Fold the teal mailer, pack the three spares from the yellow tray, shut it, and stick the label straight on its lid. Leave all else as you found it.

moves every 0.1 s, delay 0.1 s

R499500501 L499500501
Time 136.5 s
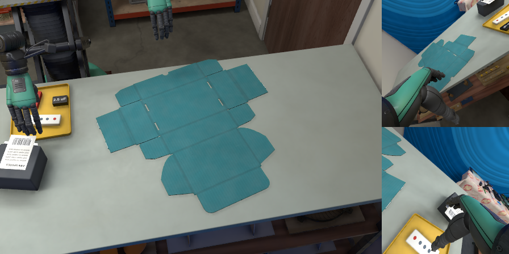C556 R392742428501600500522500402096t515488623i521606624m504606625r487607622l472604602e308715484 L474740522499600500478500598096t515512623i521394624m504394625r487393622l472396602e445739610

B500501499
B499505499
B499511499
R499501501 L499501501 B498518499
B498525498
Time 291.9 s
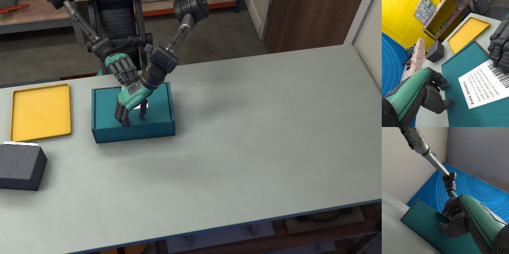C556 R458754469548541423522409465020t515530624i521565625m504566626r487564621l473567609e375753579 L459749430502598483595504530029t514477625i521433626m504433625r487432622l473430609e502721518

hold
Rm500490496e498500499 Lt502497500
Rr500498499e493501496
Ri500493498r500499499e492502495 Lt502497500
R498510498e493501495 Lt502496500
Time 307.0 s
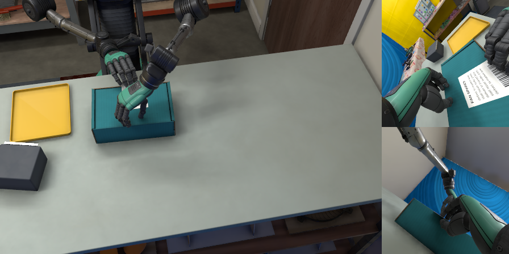C556 R457752467543545422522411460004t516539623i521558624m504559624r488563621l473558609e359754562 L460749430502598482595503530026t515474624i521433625m504433625r487432622l473430609e502721519

Rt500501500i500499500
Rt500502499i500498500m500499500
Rt500503499i500497500
R499503497t500504499i500497499m500498500
Rt500504499i500496499l500499500
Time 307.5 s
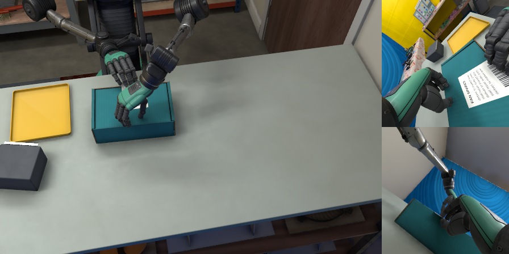C556 R457752467543545422522411460002t516541622i521557625m505558624r488563621l473557609e359754562 L460749430502598482595503530025t515473624i521433625m504433625r487432622l473430609e502721518

hold
R499503497t500504499m500498500
Lt501497499
R499501497t500505499i499496499l500499500
R499498497
R499494496i500495499m500498499
R499491496t500505498m500498499l500499500 Lt501498500i499499501
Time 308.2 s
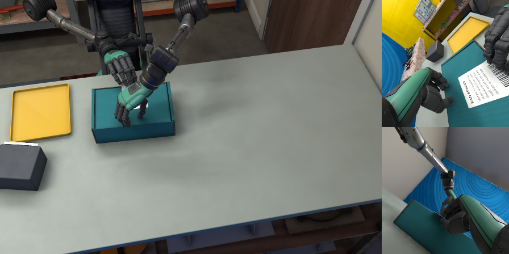C556 R457750467543545422522411460000t516543622i521557625m505557625r488563621l473555609e359754562 L460749430502598482595504530024t515472624i521433625m504433625r487432622l473430609e502721519

R499489496i500494498e510502505
R500485495t500505498m500498500l500498500e506502497
R500480493e504501491 Lt501499500
R500473491e506501488
R500470487498500500500t500506498e509501486 L500500497i500498500
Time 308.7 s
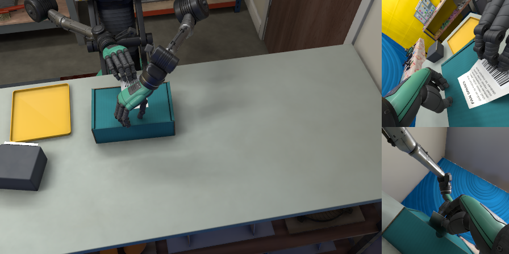C556 R457742465543546422522411460000t516542623i521555625m505554624r488563621l473553609e361755561 L459749430501598482595504530024t516472624i521434626m504433625r487432622l473430609e502721518

R501470480494501499500t501508497i500496499e511501480 L503487499
R500479468489502498500i500498500e510499471 L514479502499502499500t499501501
R500491458485502497500m500498499e510498465 L529481509498505497500t499502501i501500500
R500501463486502498500i499497499e509497471 L541489515499507495500i500501500
R500503480492501499500t501506498i499496498e508499486 L546492518499508495500t499501500i500501500
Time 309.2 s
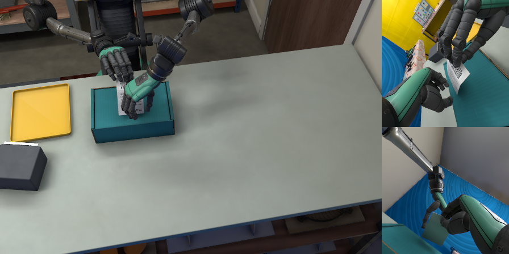C556 R457730450541531414519405475000t515543622i521555625m504554624r488563621l473553609e363754548 L468741433503598480597502526025t516473625i521432626m504433625r487432622l473430609e506720519

R500502494 L547491519498508494500
L546492520498508494500
L536493515499506495500
Ri500496499 L518499506
hold
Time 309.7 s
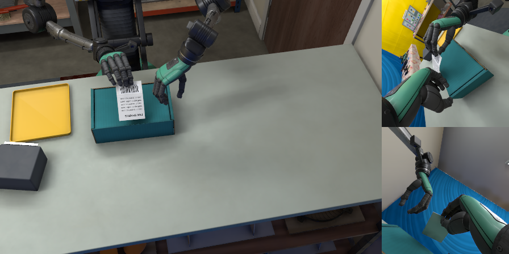C556 R457730448541527413519404479000t515543623i520555625m504554624r488563621l473553609e364754544 L490737441509597476599494514026t515474625i521433626m504433625r487432622l473430609e519719526

L499502498
hold
hold
hold
R499502500
R499502500
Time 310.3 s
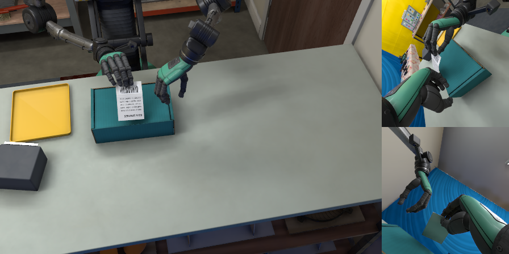C556 R457730448541527413519404479000t515543623i521555625m504554624r488563621l473553609e364754544 L490737441510597477599494514026t515474625i521433626m504433625r487432622l473430609e520719526

hold
hold
R498509503501502493500 L483505492501499502500
R497515508501503487500 L467507487502498504500
R497518511501503487500 L457509484502497504500
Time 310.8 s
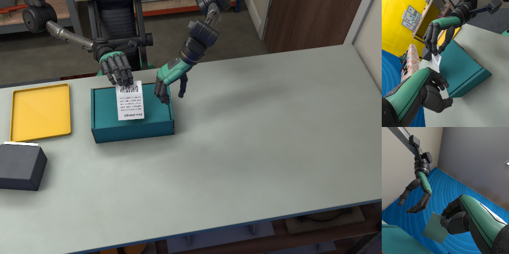C556 R457731449541526413515404478000t515543623i521555625m504554624r488563621l473553609e363754544 L488737441509597477599494515026t515474625i521433626m504433625r487432622l473430609e519719525

R497517511500502492500 L457508484501496504500
R497518510501501497500 L458508484501496505500
R497519509 L460508485502497505500
R498519508503499500500 L464511487502497504500
R498518507504499500500 L469514489501497503500
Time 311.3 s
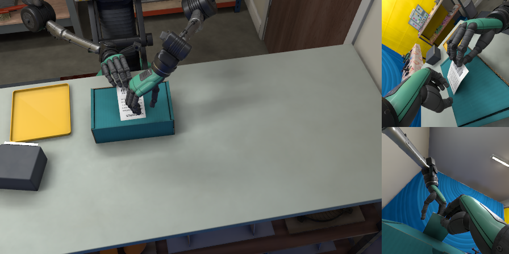C556 R456739455541522412502403477000t515543623i521555625m504554624r488563621l473553609e362754546 L467741434502598481598501520026t515474625i521433626m504433625r487432622l473430609e507719519

R498512504 L480517493
L491517498
L498517500500500501500
L500516500
Rt502507498 L500510499
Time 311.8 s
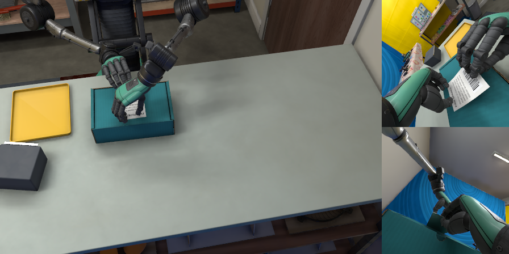C556 R456743457542525413502403474000t515543623i521555625m504554624r488563621l473553609e360754548 L458748433500598482597504523026t515474625i521433626m504433625r487432622l473430609e502722519

Ri500497499
hold
Rt502508497l500499500 Lt501502501
Rt501506498m500498500
Rt500502500i500499500m500499500l499500500 Lt501503501
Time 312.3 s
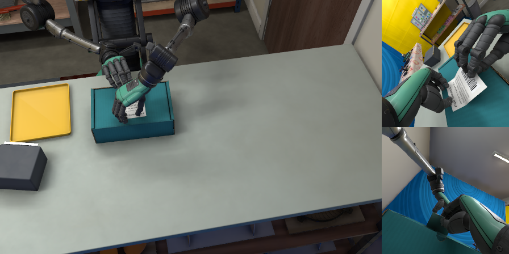C556 R456743457542525413503403474000t515543623i521555625m504555624r488563621l473553609e361754548 L458749433500598482597504523024t515472624i521433626m504433625r487432622l473430609e502722519

Rt500499500i500501500m500501500r500501500l500501500
Rt500498500i500501500r500502500l500502500
Rt500498500i500502500m500502500r500503500l500503500 Lt501504500
Rt500497500i500503500m500503500r500503500l500504500
Rt500494500i500505500m500505500r500505500l500507500
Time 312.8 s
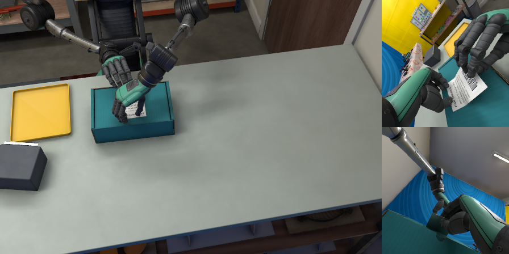C556 R456743457542525413502403474000t515541623i521556625m504556625r488564621l473554609e361754548 L458749433500598482597504523024t515472624i521433626m504433625r487432622l473430609e502722519

Rt500491500i500505500m500505500r500503500l500507500 Lt501504501
Rt500490501r500500501l500507500
Rt500492501r500497500
Rt500494501m500501500r500496500
Rr500496500
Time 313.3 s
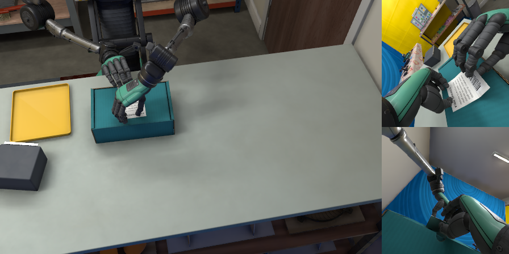C556 R456743457542525413502403474017t515530624i521562625m504561625r488567622l473564609e360754548 L458749433500598482597504523025t515473624i521433625m504433625r487432622l473430609e502722519

Rt500499500 Lt502504502i501499500
R499503502
R499503505t500501500 Lt502505502
R498503508t500503500
R498502509t501506500 Lt501505501i499500500
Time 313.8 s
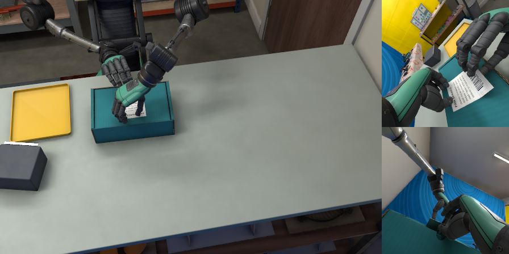C556 R456743458542525413503403474022t514525625i521562625m504562625r488563622l473564609e360754549 L458749433500598482597504523025t515473625i522432625m504433625r487432622l473430609e502722519

Rt501508499
R499501504t502509499 Lt498505500
Rt502509498 Lt497505500
Rt502509498 Lt496505500
Rt502509498 L501508498t495505500
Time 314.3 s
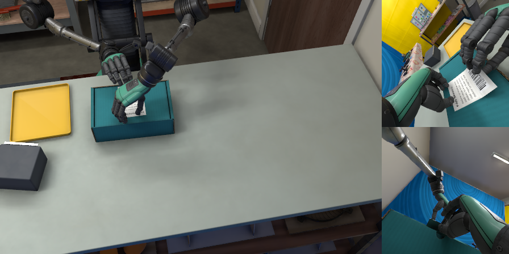C556 R455744460542525413502403474019t514528625i521562625m504562625r488563622l473564609e359754551 L458749433500598482597504523026t518474624i521432625m504433625r487432622l473430609e502722519

L501503502
Rt502508498 L501499506500501500500t495505501
L499499510t496503501
Rt501503499 L497502512t499499500
Rt501501499 L497509510t501496499
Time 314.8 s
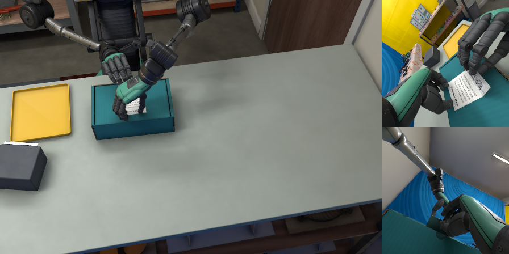C556 R455744461542525413503403474012t516535624i521562625m504562625r488563622l473564609e359754551 L458748436500598482597504522031t513479625i521432625m504433625r487432622l473430609e504724521

R499502499501500500500t500499500 L499513504t502496499
R498502501502497503500t500498500 L499512500t504496500
R498502504504495505500t500497501 Lt505497500
R497502506505493506500t500496501e492499509 L499511499t505493499i501503499m500501500
R498501506505493506500e493499509 Lt505489498i500506499m500502500
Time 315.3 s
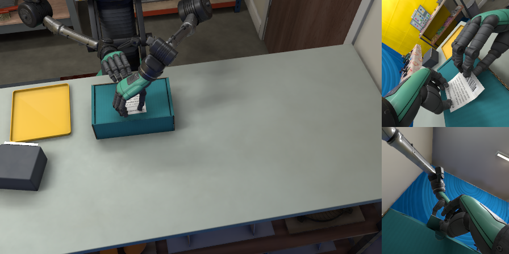C556 R455743462544528415507404472012t516535623i521562625m504562625r488563622l473564609e357754552 L457749439500598481597504522029t510477624i520432625m504433625r487432622l473430609e505726523

R498500507505493506500t500499500 Lt505487498i500507499
R497500509505493506500 Lm500502499
R496500509505492506500 Lt503495499r500503500l500503500
R497501506504493506500 Lt503498500i500502500r500506500l500506500
R499501502 Lt503499500i501501500m500499501
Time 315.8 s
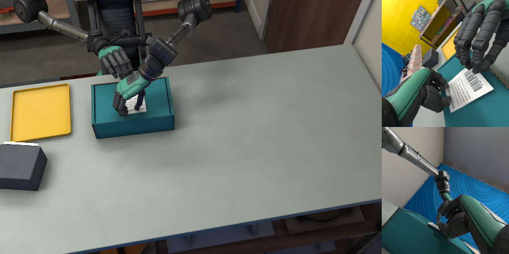C556 R455743467551541424521409465016t515531624i521562625m504562625r488563622l473564609e352753557 L457749439499598481597505522019t513469623i520435625m504435624r487433622l473431609e505726523

R499502500501498501500 Lt503501501
Lt503502501i501500500
Lt502503501m500499500
hold
Lt502504501i500499500
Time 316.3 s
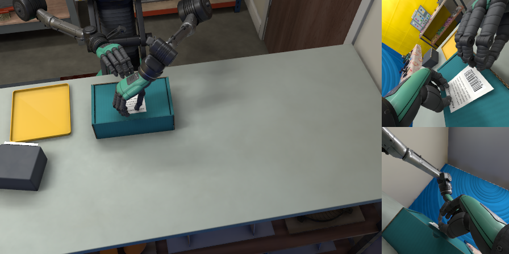C556 R454743469553544427525410464016t515531624i521562625m504562625r488563622l473564609e352753559 L457749439499598481597505522020t513469623i521435625m504434625r487438622l473436609e505726523

R500504497
R500504496
hold
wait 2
R497503509501499500500 Lt502505501
R496505519501497500500
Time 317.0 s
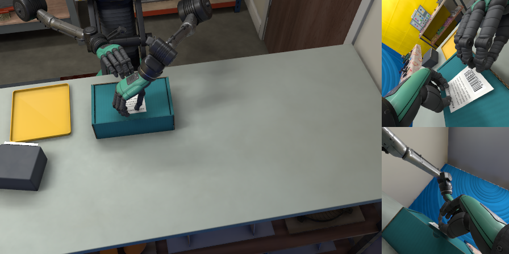C556 R455743468552544427525410465016t515531624i521562625m504562625r488563622l473564609e352753559 L457749439500598481597505522020t513469623i521435625m504434625r487438622l473436609e505726523

R498515523501497500500
R502527520501497501500
R507540517
R509544511502499501500 L500510499
R509536500502500501500 L499508504
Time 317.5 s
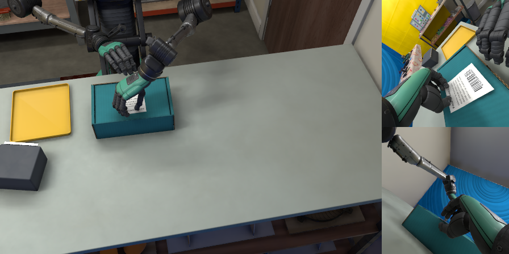C556 R455752479555545430528411464016t515531624i521562625m504562625r488563622l473564609e346751561 L457749439500598481597505522020t513469623i521435624m504434625r487438622l473436609e505726523

R507522489 L498506511
R504511489 L497505517
L497505519
L497506520i500498501m500499500r500494500l500494500
L496506519
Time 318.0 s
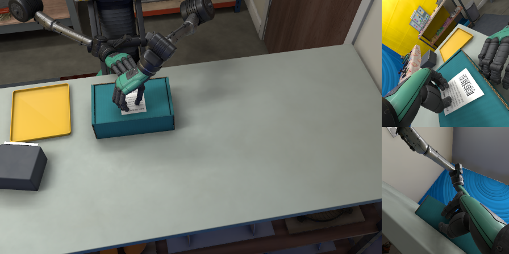C556 R459762478555547430528412463016t515531624i521562625m504562625r488562621l473564609e349752557 L456749445500598481597505522022t513472623i521435625m504434625r487438622l473436609e507730527

L496506519t502501500i500499500
L496506519
L496506519t502500500i501500500
L496506519t503496500i500502500m500501500
L496506520t503492499i500504499m500503499
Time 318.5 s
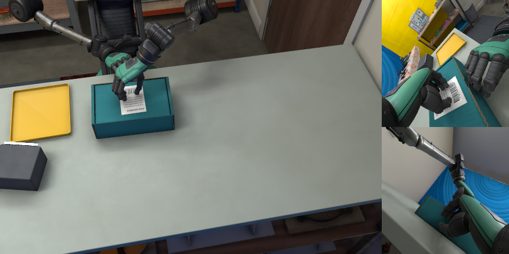C556 R459762478555547430528412463016t515531624i521562625m504562625r488562621l473564609e349752557 L455749456500598481597505522024t513472623i521434625m504433625r487432622l473430609e511734534

L496506518t503491498i500505499
L497506511t502496500i500502500
Rr499501500 L498505504t501501501i500499501m500500501
Lt501504502i500497501m500499501
Lt501506502m500498501
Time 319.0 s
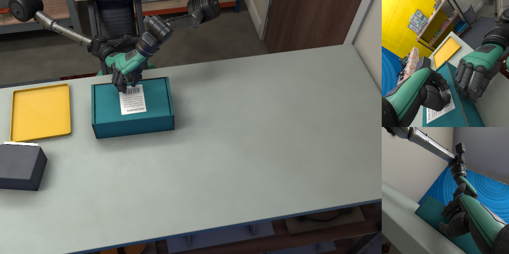C556 R459762478555547430528412463016t515531624i521562625m504562625r488562621l473564609e349752557 L454750463499598482597505522012t514464622i520438624m504435624r487432622l473430609e513737539

R497501500t500497500i500504500m500504500r500506501l500504500 L499503498t501512502i501493501m500497500r500499500
R490496506501500501500t500491500i500510500m500509500r500512500l500510500 L501492498t501520502i501487501m500492500r500494500l500494500
R482490512t500486500i500515500m500514500r500517500l500513500e488495519 L505481498500500500500t502528501i501483500m500487500r500489500l500490500
R474485507502500502500t500486500i500514500m500514500l500511500e483492520 L518476500498501500500t501518500i500489500r500489500l500490500
R468483497503500502500l500508500 L532480503498503500500t500505500l500493500
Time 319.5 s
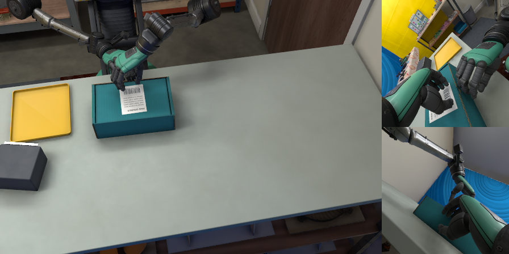C556 R455759480554548431529412462032t515524624i521571625m504570625r487573622l473573609e345750561 L455746463499598482597505522040t515482625i521425625m504427625r487427622l473425609e514736537

R465482491504500502500l500505500 L542485504498504501500t499497500
R465482490503500502500 L545488504497504501500
R465482491503500502500 L545488505497504501500
R464482491503500502500 L545488505497504500500
R464483490503501502500 L545488504498504500500
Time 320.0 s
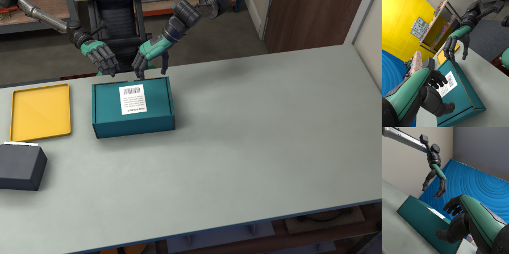C556 R438749478552554434533416458050t515515624i521579625m504580625r487580621l473582609e333743567 L475737465496597476598507516051t515486624i521420625m504421625r487420622l473418609e524732543

R466485490503501502500 L542489503498503500500
R478491494 L527494501499502500500
R491498497500500501500 L510499500500501500500
hold
hold
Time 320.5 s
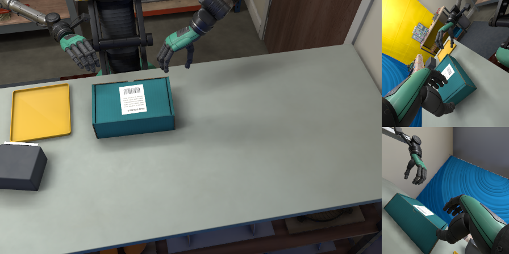C556 R426742476551558436535418454050t515514624i521579625m504580625r487580621l473582609e320732562 L492732467494596473599509511051t515486624i521420625m504421625r487420622l473418609e531728547

hold
hold
R498501500
R498501501 L498501498
hold
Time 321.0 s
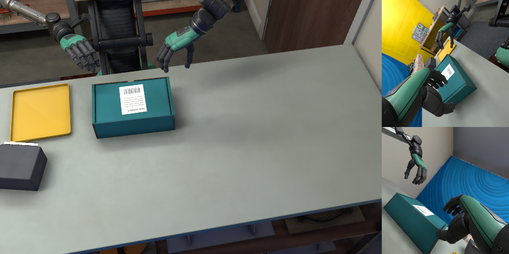C556 R426741476550557435535418455050t515514624i521579625m504580625r487580621l473582609e320732562 L492732467495596473599509511051t515486624i521420625m504421625r487420622l473418609e531728547

hold
hold
hold
hold
hold
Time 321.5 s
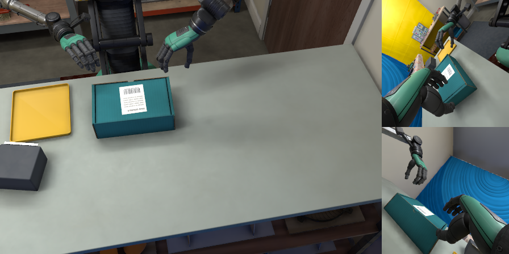C556 R426741476550557435535418455050t515514624i521579625m504580625r487580621l473582609e320732562 L492732467495596473599508511051t515486624i521420625m504421625r487420622l473418609e531728547

hold
hold
hold
hold
hold
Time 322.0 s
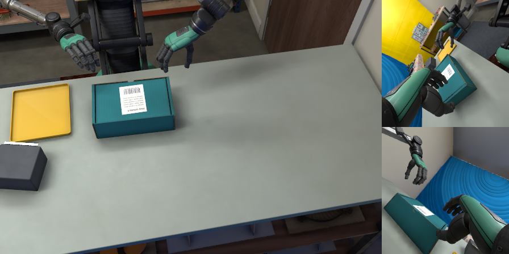C556 R426741476550557435535418455050t515514624i521579625m504580625r487580621l473582609e320732562 L492732467495596473599509511051t515486624i521420625m504421625r487420622l473418609e531728547

done
